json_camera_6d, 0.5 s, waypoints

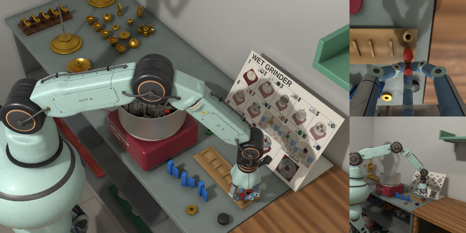R 217 251 1568, 0 69 72, 9 72 -69, 12, tips 0 -13 146, 12 7 146, -12 7 145. Base. Camera 1365, 0 -69 -73
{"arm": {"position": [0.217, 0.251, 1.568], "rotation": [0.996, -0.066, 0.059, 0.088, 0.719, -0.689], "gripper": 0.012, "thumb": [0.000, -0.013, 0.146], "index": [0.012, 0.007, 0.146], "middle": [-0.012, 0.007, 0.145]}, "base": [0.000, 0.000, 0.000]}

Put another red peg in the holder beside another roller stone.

{"arm": {"position": [0.201, 0.188, 1.534], "rotation": [0.990, -0.099, 0.096, 0.138, 0.715, -0.685], "gripper": 0.000, "thumb": [0.000, 0.002, 0.138], "index": [-0.007, -0.004, 0.134], "middle": [0.005, -0.003, 0.135]}, "base": [0.000, 0.000, 0.000]}
